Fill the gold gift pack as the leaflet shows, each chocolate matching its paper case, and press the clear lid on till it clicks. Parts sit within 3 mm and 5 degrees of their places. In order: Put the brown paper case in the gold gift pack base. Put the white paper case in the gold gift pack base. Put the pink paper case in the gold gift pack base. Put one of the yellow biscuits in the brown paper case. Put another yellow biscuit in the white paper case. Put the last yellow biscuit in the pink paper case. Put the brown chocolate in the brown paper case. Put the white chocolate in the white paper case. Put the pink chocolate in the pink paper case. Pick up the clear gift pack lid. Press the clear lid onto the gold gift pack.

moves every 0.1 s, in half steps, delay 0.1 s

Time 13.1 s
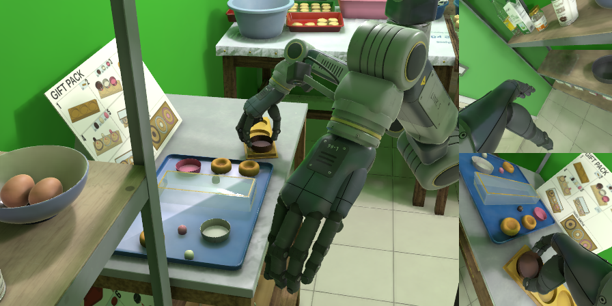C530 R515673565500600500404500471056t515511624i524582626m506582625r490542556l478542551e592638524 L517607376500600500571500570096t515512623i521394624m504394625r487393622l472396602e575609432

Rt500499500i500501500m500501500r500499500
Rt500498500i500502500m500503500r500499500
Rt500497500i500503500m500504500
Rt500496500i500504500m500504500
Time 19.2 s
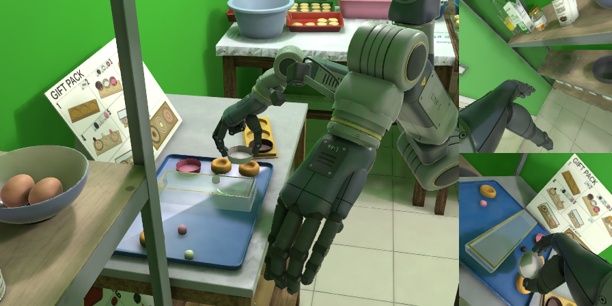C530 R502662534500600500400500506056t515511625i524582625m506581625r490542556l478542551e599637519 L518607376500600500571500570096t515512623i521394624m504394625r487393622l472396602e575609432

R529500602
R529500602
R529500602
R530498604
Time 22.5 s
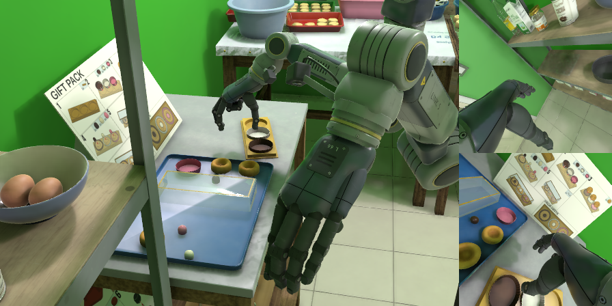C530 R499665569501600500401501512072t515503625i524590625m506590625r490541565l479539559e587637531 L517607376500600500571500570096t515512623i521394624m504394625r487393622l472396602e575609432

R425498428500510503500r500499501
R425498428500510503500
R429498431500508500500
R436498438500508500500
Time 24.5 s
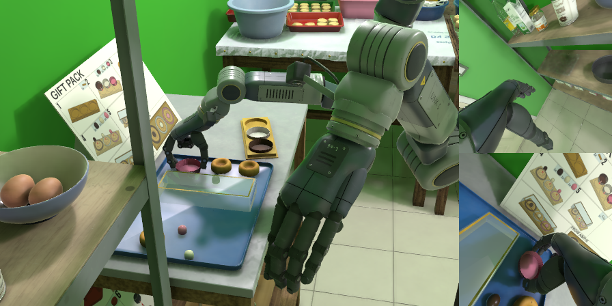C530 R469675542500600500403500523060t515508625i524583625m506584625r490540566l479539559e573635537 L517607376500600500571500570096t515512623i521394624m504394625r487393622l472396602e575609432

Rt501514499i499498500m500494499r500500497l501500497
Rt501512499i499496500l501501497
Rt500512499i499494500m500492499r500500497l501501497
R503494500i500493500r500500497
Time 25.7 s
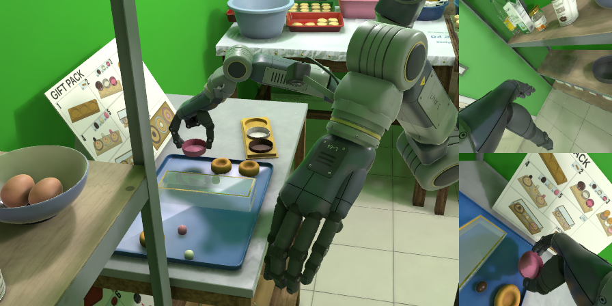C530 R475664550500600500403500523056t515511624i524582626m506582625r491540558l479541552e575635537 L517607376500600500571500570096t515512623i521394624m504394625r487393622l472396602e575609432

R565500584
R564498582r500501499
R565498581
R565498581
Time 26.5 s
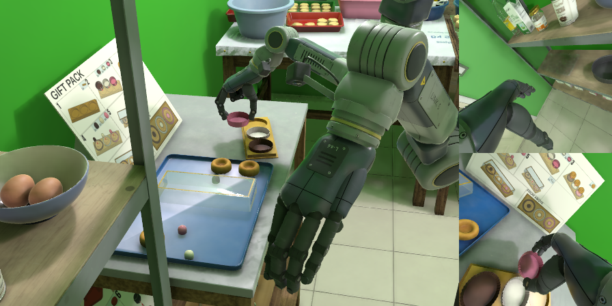C530 R503664586500600500403500523056t515511624i524582626m506582625r490542556l478542551e584637534 L517607376500600500571500570096t515512623i521394624m504394625r487393622l472396602e575609432

R554514565
R536524543
R516530518
R506520505
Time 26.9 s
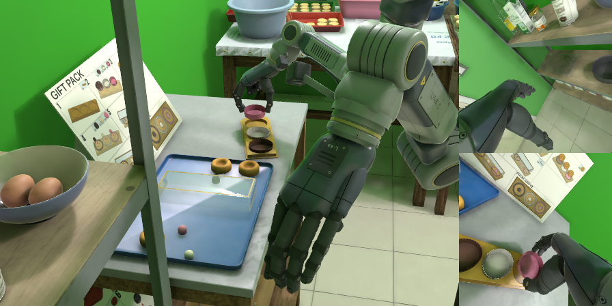C530 R514667599500600500403500523056t515511624i524582626m506582625r490543556l478542551e585636538 L518606376500600500571500570096t515512623i521394624m504394625r487393622l472396602e575609432

R504506499
hold
hold
R502510499
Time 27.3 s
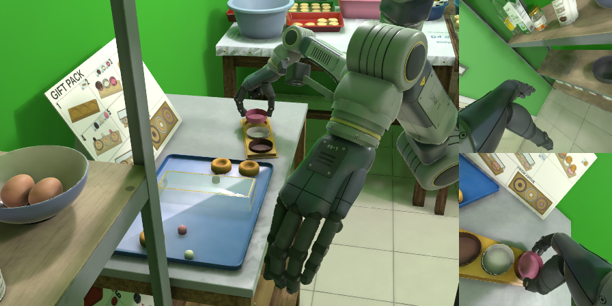C530 R514670600500600500403500523056t515511624i524582626m506582625r490543556l478542551e585637537 L517607376500600500571500570096t515512623i521394624m504394625r487393622l472396602e575609432

R500520500
R502522499
R502518499t500509499i499496499m500495499
Rt500503500i500499500m500498500
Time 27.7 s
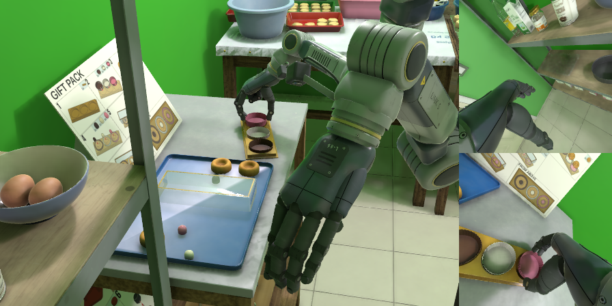C530 R514674600500600500403500523056t515511624i524582626m506582625r490543556l478542551e585637537 L517607376500600500571500570096t515512623i521394624m504394625r487393622l472396602e575609432

Rt500499500i500501500m500501500
R502496499t500498500i500503500m500502500
Rt500497500i500503500m500503500
Rt500496500i500504500m500504500
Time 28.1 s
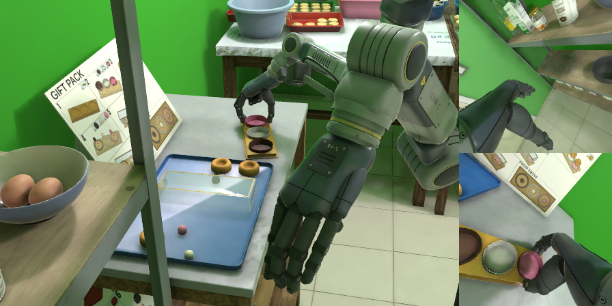C530 R514675600500600500403500523060t515509624i524584626m506584625r490543556l478542551e585637536 L517607376500600500571500570096t515512623i521394624m504394625r487393622l472396602e575609432

R503494500m500504500r500498504l500499501
R503478500i500502500l500498505
R503460498i500501500r500498507l500499504
R503456498r500500504l500499503
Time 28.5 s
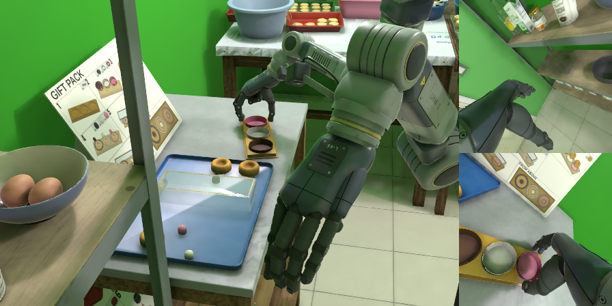C530 R514673600500600500403500523067t515506624i524587626m506588625r490541559l478541553e585637537 L517607376500600500571500570096t515512623i521394624m504394625r487393622l472396602e575609432

R502462499r500500504l501498503
R502478499l501499503
Rr500500502
R503498500r500500502
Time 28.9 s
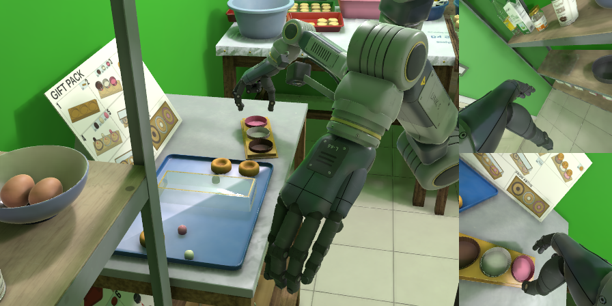C530 R514666600500600500403500523068t515505624i524588626m506588625r490541564l479538557e584636538 L517607376500600500571500570096t515512623i521394624m504394625r487393622l472396602e575609432

Rl500500502
hold
Rt500498500i499503500m500495499l500500501
Rt500493500i496509500m499478490
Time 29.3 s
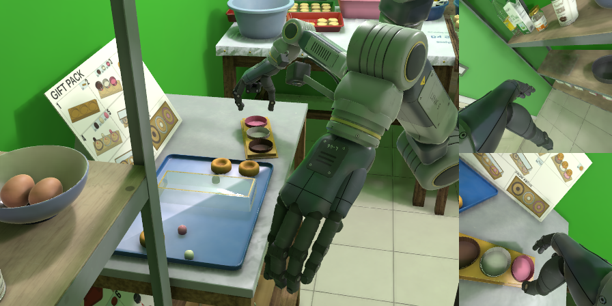C530 R514666600500600500403500523068t515505624i524588626m506588625r490541566l479539560e584636538 L517607376500600500571500570096t515512623i521394624m504394625r487393622l472396602e575609432

Rt500487500i494514500m499463473r500499500
Rt500485499i493514499m500462459
Rt500489498i496509498m499477462
Rm500491479
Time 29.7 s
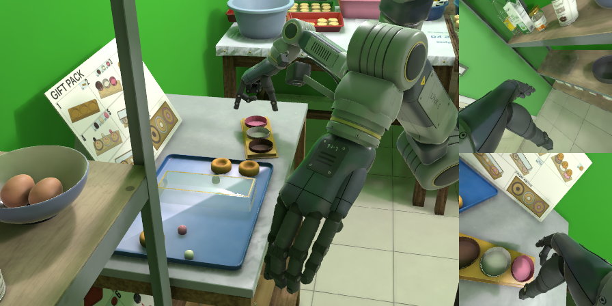C530 R514666600500600500403500523070t515491624i518604625m505548592r490540566l479539560e584636538 L517607376500600500571500570096t515512623i521394624m504394625r487393622l472396602e575609432

Ri498501499m501498490
Rm501500495
hold
hold
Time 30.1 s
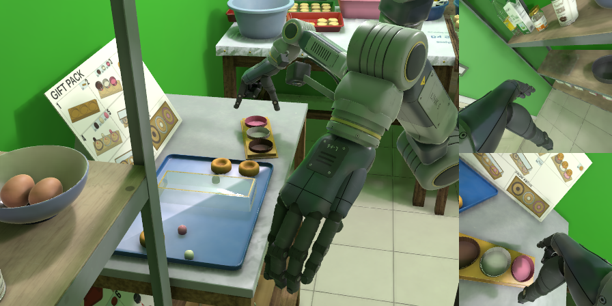C530 R514666600500600500403500523070t515488623i515602625m506544575r490540566l479539560e584636538 L517607376500600500571500570096t515512623i521394624m504394625r487393622l472396602e575609432

R500500473500494500500t500514502i500492501
R497500443500486500500t500517500i500489500
R494500419500480500500t500516497
R492500405500478500500t500511491
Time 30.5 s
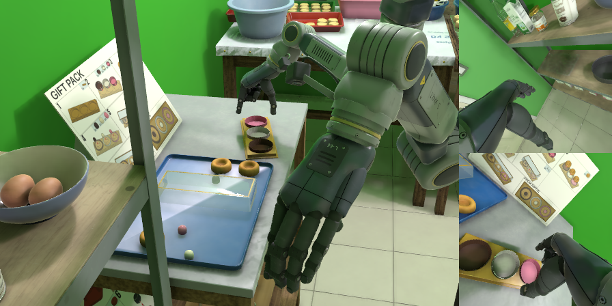C530 R513666592500600500401500517051t515501624i515591627m506544575r490540566l479539560e585637535 L517607376500600500571500570096t515512623i521394624m504394625r487393622l472396602e575609432

R493502400500476500500t500506492i500494489
R491502398500474500500i500495492
R490502399500476500500t500504493i500496492
R491502401498476501500i500497493
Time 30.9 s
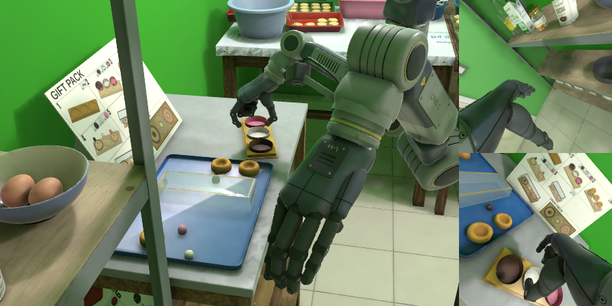C530 R510667570500600501400500498039t515510615i515584618m506544575r490540566l479539560e590638526 L517607376500600500571500570096t515512623i521394624m504394625r487393622l472396602e575609432

R491502401498476501500t500505497i500497499m500500499
R491502401500476500500t500501499i500498496m500499500
R492504410500476500500
R494504423498478501500t500499499
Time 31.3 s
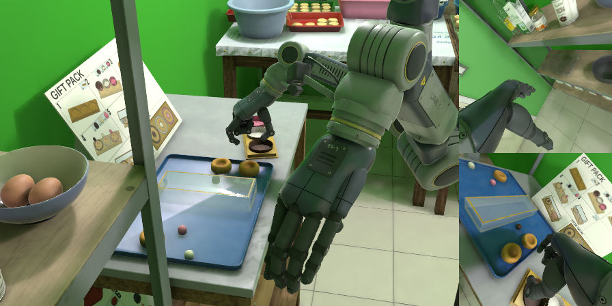C530 R508667548500600501402500480033t515514611i515581613m506543574r490540566l479539560e596637520 L517607376500600500571500570096t515512623i521394624m504394625r487393622l472396602e575609432

R497512448498486501500
R499520471m500501500
R501514487
hold
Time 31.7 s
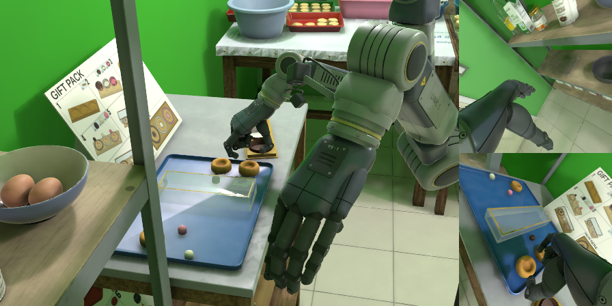C530 R507671538500600500404500472034t515513610i515581611m506543575r490540566l479539560e599637518 L517607376500600500571500570096t515512623i521394624m504394625r487393622l472396602e575609432

R503498500500500500500
hold
R501502502
R501518502
R502534503
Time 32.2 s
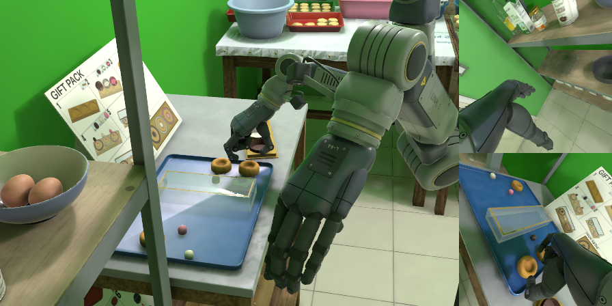C530 R506671538500600500404500472034t515513610i515581611m506544575r490540566l479539560e599637518 L518607376500600500571500570096t515512623i521394624m504394625r487393622l472396602e575609432

R504540502
R501534502t501504497i501496496
R501518502i501495496
R503506500t501504497
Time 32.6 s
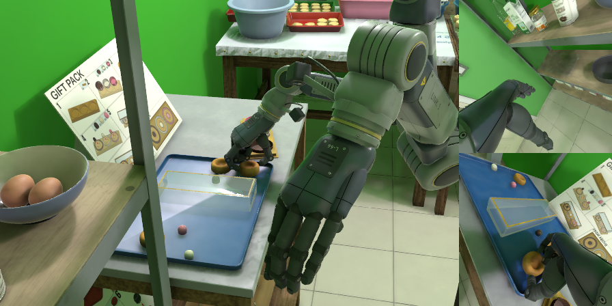C530 R507679539500600500404500472031t516515609i516579609m506544575r490540566l479539560e600637517 L517607376500600500571500570096t515512623i521394624m504394625r487393622l472396602e575609432

Rt500503498i500496499
Rt500501499i500499499
Rt500504499i500496499m500500498r500500499l500500499
Rt500506499i501493498m500500497r500500497l501500497
Rm500500497
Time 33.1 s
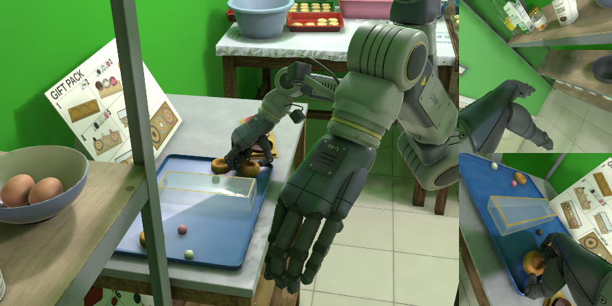C530 R507680539500600500404500472029t516517607i516577607m506544574r490540566l479539559e600637517 L518607376500600500571500570096t515512623i521394624m504394625r487393622l472396602e575609432

Rt500507498i501492498m500500497r500500497
Rm500500497r500500497l501500497
R503494500m500500497
R502488499m500500497r500500497
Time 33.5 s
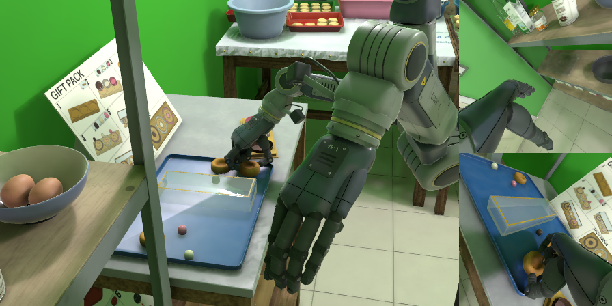C530 R507680539500600500404500472028t516517607i516577608m506544570r490540562l479539556e600637517 L517607376500600500571500570096t515512623i521394624m504394625r487393622l472396602e575609432

R500476500m500500497r500500497l500500498
R502464503
R509454520m500500497r500501498l500501498
R515452541
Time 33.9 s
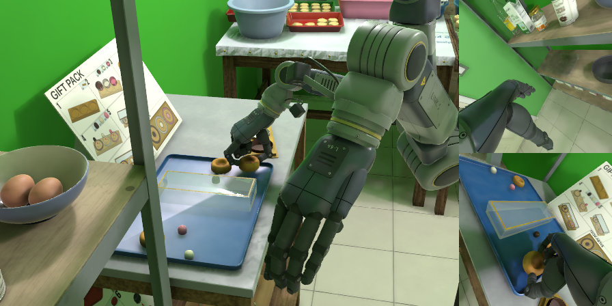C530 R507675539500600500404500472028t516518607i516577608m506544567r491540559l479539553e599637517 L517607376500600500571500570096t515512623i521394624m504394625r487393622l472396602e575609432

R523468567m500500497r499501499l500501499
R529488585
R531500591m500501498r499501499l500501499
R528504584
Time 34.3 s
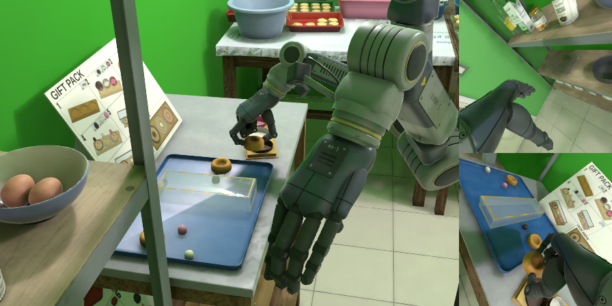C530 R511668552500600500404500472028t516518607i516577608m506544563r490541558l479540552e595637520 L518607376500600500571500570096t515512623i521394624m504394625r487393622l472396602e575609432

R519516555
R510526527r500501499l500501499
R505518511
R504504502
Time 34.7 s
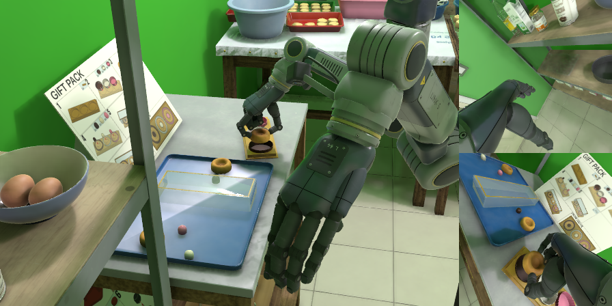C530 R515672565500600500404500472029t516518607i516577608m506545562r490541557l479541551e592638523 L517607376500600500571500570096t515512623i521394624m504394625r487393622l472396602e575609432

hold
hold
R502510499
R502520499
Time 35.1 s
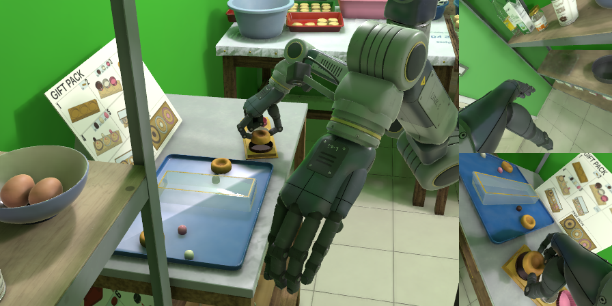C530 R515673566500600500404500472029t516518607i516577608m506545562r490542556l478542551e592638523 L517607376500600500571500570096t515512623i521394624m504394625r487393622l472396602e575609432

R502522499
R503518500t499505499i501494499r500501500
Rt500502500i500498500
R502496499t500499500i500501500r500499500
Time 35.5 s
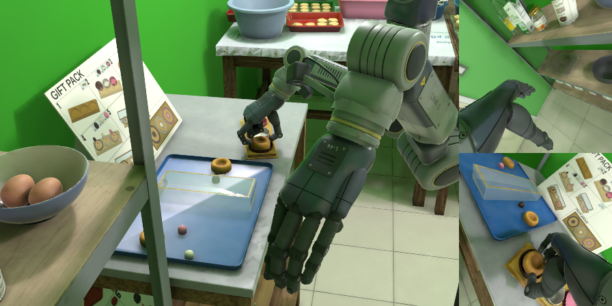C530 R515678566500600500404500472029t516518607i516577608m506545562r490542556l478542551e592638523 L517607376500600500571500570096t515512623i521394624m504394625r487393622l472396602e575609432

Rt500498501i499503502r500499500
Rt499496502i499504504
Rt499496503i499503503m500499505r500498502l500499501
Rm500499506r500499506l500498505
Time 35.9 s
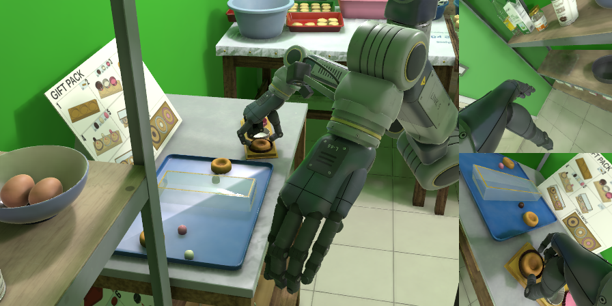C530 R515677566500600500404500472033t516515609i515581611m506545562r490542556l478542551e592638523 L517607376500600500571500570096t515512623i521394624m504394625r487393622l472396602e575609432

R503494500m500500506r500499505l500498504
R500470497m500500506r500500504l501499506
R495446489m500500505r500500502
R475450459500502500500m500499505r500500502l501500504
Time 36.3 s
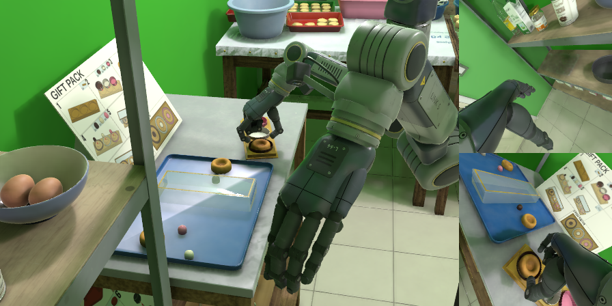C530 R515673565500600500404500472035t515513610i515581611m506544570r490540562l478539556e592638523 L517607376500600500571500570096t515512623i521394624m504394625r487393622l472396602e575609432

R456470428500504500500r500500502l500500502
R446486413500504500500r500500502
R442494409500504500500r500500502
R442498409500506500500r500500502l500500501
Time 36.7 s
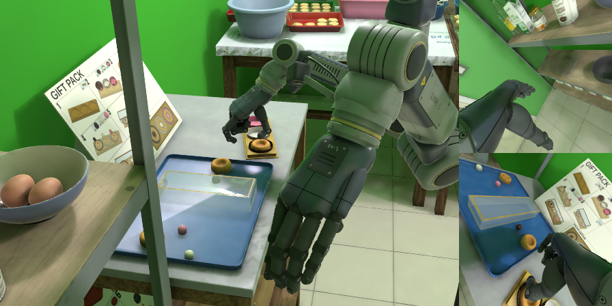C530 R504667550500600500403500474034t515513610i515581611m506543574r490540564l478539559e593638523 L517607376500600500571500570096t515512623i521394624m504394625r487393622l472396602e575609432

R442500409498506501500
R442500409498504501500e479500529
R443498410500504503500e467498536
R443498413501506502500
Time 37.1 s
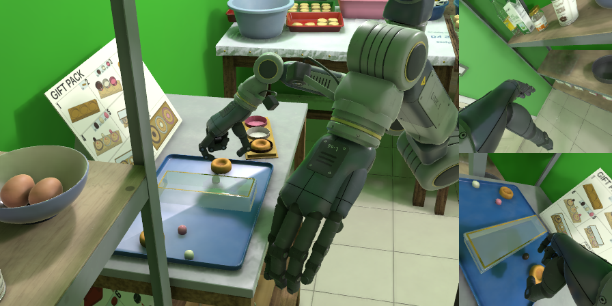C530 R491667530501600500403501478034t515513610i515581611m506543574r490540566l478539560e590638528 L517607376500600500571500570096t515512623i521394624m504394625r487393622l472396602e575609432

R442498409500506500500
R442498409498506501500
R442498409500506503500
R443498410
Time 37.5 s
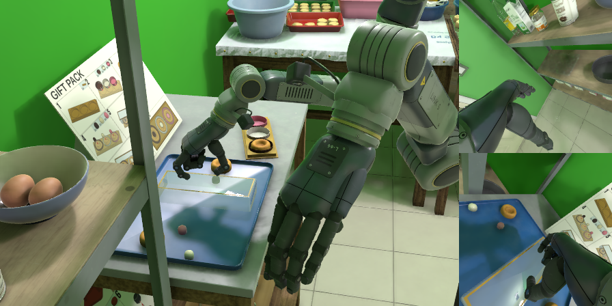C530 R477667510501600500402501482034t515513610i515581611m506543574r490540566l478539560e577636535 L517607376500600500571500570096t515512623i521394624m504394625r487393622l472396602e575609432

R443496410498504501500
R443496410498506501500
R443498410498506501500
R444498415498506501500
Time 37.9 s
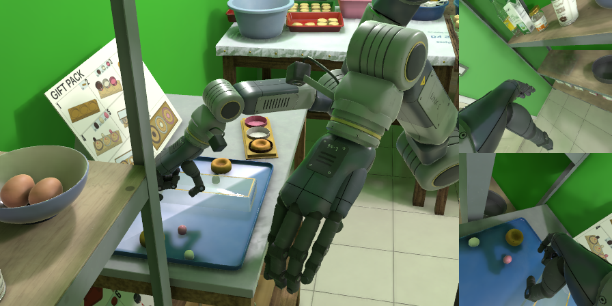C530 R464667490501600501401501485034t515513610i515581611m506543574r490540566l478539560e559630535 L517607376500600500571500570096t515512623i521394624m504394625r487393622l472396602e575609432

R450500423498506501500
R466510446
R484522470
R496516491
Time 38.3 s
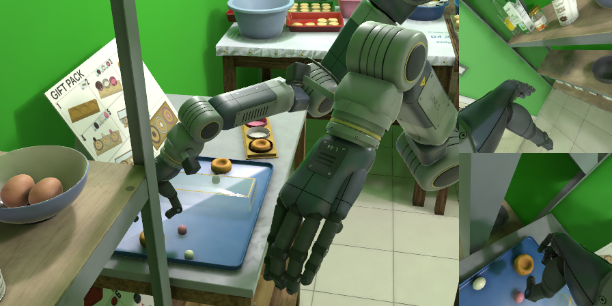C530 R454669475501600500401501488034t515513610i515581611m506543574r490540566l478539560e545623526 L517607376500600500571500570096t515512623i521394624m504394625r487393622l472396602e575609432

R500504500
hold
hold
hold
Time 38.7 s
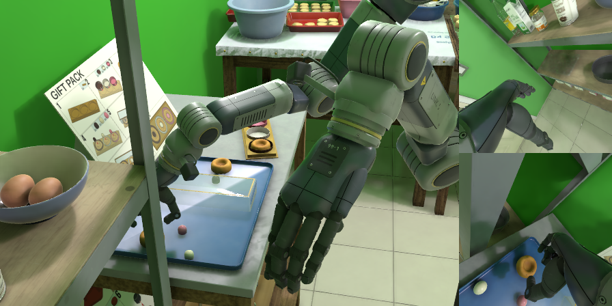C530 R454671475500600500401500488034t515513610i515581611m506543574r490540566l478539560e544622525 L518607376500600500571500570096t515512623i521394624m504394625r487393622l472396602e575609432

hold
R503516500
R503534500
R504540499e496496498
R503532500t501504496i501496496
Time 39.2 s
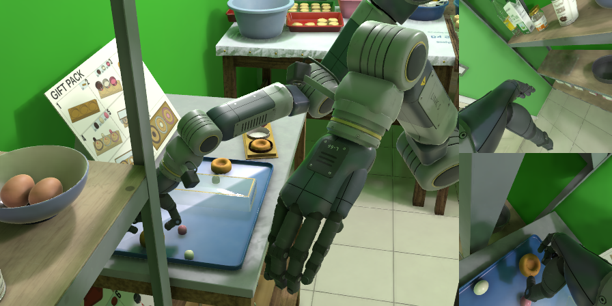C530 R454676475500600500401500488034t515513610i515581611m506543574r490540566l478539560e544622525 L518607376500600500571500570096t515512623i521394624m504394625r487393622l472396602e575609432

R501518502i501495496
R502506499t501504497i501495497
Ri500501500
R503498500i500499500m500500499l501500499
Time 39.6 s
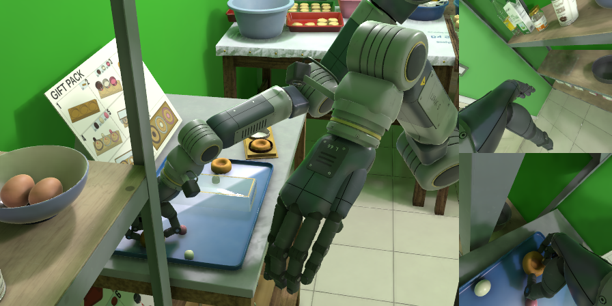C530 R454680475500600500401500488029t516516607i516577608m506543574r490540566l478539560e544622525 L517607376500600500571500570096t515512623i521394624m504394625r487393622l472396602e575609432

Rt500504500i501496499m500500497r500500497l501500497
Rt500505500i501493499
Rm500500497r500500497
Rt500508498i501492498m500500497r500500497l500500498
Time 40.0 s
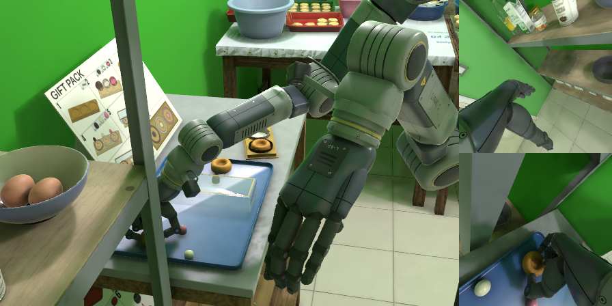C530 R454680475500600500401500488028t516517607i516577608m506543572r490540563l479539557e544622525 L518607376500600500571500570096t515512623i521394624m504394625r487393622l472396602e575609432

Rm500500497r500500497l500500498
Rm500500497l500500498
R503500500m500500497r500500497l501501498
hold
Rm500500497r500501497l500501498
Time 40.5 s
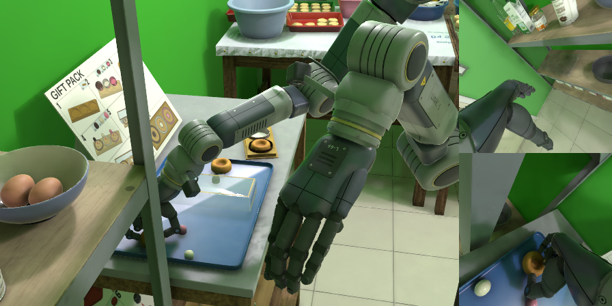C530 R454680475500600500401500488028t516517607i516577608m506543567r490540560l479540554e544622525 L518607376500600500571500570096t515512623i521394624m504394625r487393622l472396602e575609432

hold
Rm500500497l500500498
hold
R503498500m500501498r499501499l500501498
R503494500
R503482500
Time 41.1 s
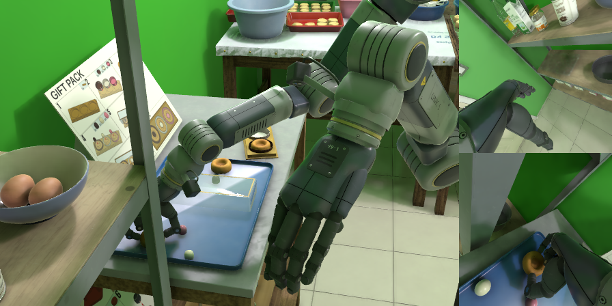C530 R454680475500600500401500488028t516517607i516577608m506544563r490541557l479541551e544622525 L517607376500600500571500570096t515512623i521394624m504394625r487393622l472396602e575609432

R503464500m500501500r500502499
R506450508
R515438524
R528448546
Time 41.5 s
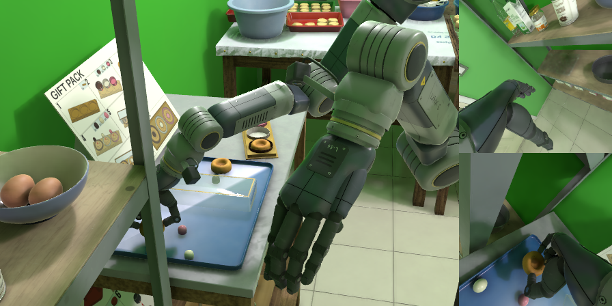C530 R455672476500600500401500488029t516517607i516577608m506545563r490543556l478542551e544622526 L517607376500600500571500570096t515512623i521394624m504394625r487393622l472396602e575609432

R543472575
R553490592
R556496595
R556500595
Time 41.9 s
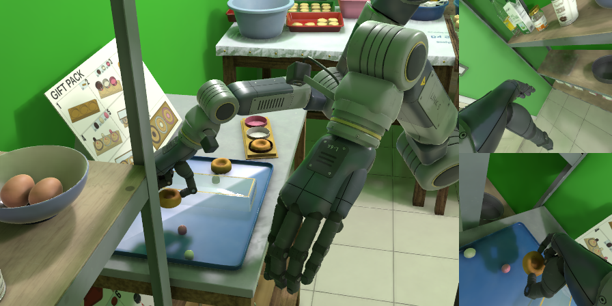C530 R464666493500600499401500488029t516517607i516577608m506545563r490543556l478542551e556629534 L518607376500600500571500570096t515512623i521394624m504394625r487393622l472396602e575609432

R556500595
R554500594502500499500
R554500594
R556500595
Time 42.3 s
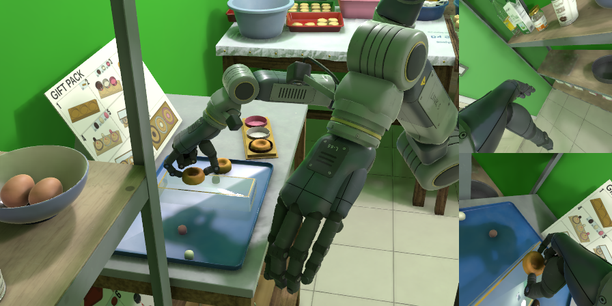C530 R476666514500600500401500488029t516517607i516577608m506545563r490543556l478542551e573635536 L517607376500600500571500570096t515512623i521394624m504394625r487393622l472396602e575609432

R556500595
R554500594
R553498595
R554498597
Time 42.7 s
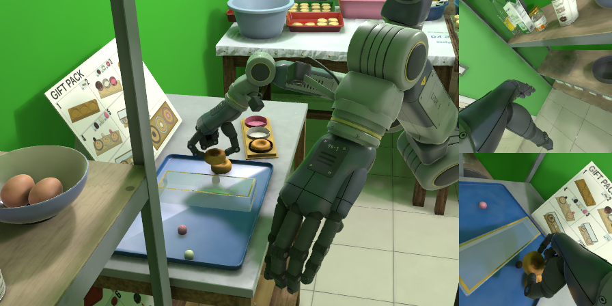C530 R488666534500600500401500488029t516517607i516577608m506545563r490543556l478542551e586637531 L518607376500600500571500570096t515512623i521394624m504394625r487393622l472396602e575609432

R556498595
R554500594
R554500594
R554500594
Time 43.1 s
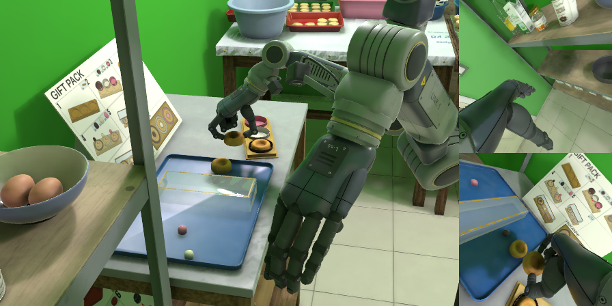C530 R499666555500600500401500488029t516517607i516577608m506545563r490543556l478542551e590638527 L517607376500600500571500570096t515512623i521394624m504394625r487393622l472396602e575609432

R554498597
R553502592
R549510586e493498527
R538520564
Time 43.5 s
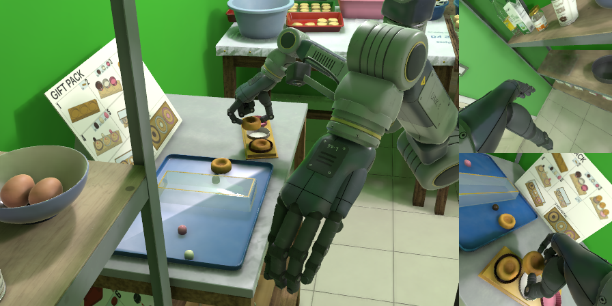C530 R511667576500600500401500488029t516517607i516577608m506545563r490543556l478542551e588637529 L517607376500600500571500570096t515512623i521394624m504394625r487393622l472396602e575609432

R523532535
R508530511
R504514502
hold
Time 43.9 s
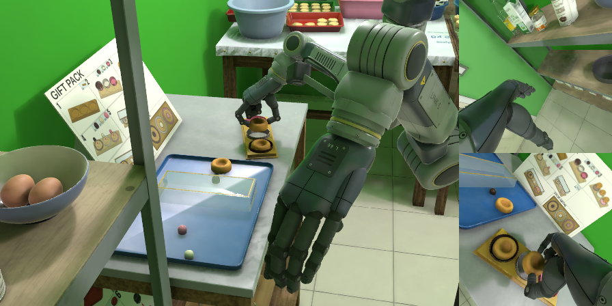C530 R515673583500600500401500488029t516517607i516577608m506545563r490543556l478542551e588637532 L517607376500600500571500570096t515512623i521394624m504394625r487393622l472396602e575609432

hold
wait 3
R500498497
hold
hold
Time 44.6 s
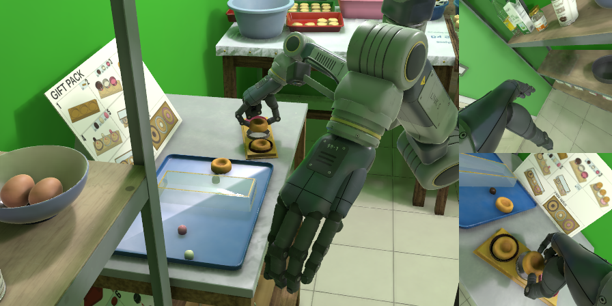C530 R515673583500600500401500488029t516517607i516577608m506545563r490543556l478542551e588637532 L517607376500600500571500570096t515512623i521394624m504394625r487393622l472396602e575609432

hold
R503508500
R503518500
R502520499
